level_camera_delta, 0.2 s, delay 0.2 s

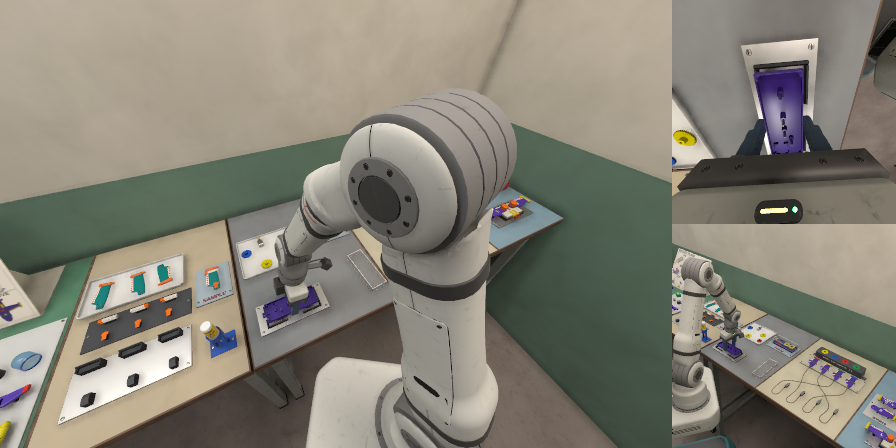R -127 605 298, -16 99 -7, 43 0 -90, 53. Base. Camera 1442, 0 70 71, 100 0 0

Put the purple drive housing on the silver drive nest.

R501509498500500500491 B500500500
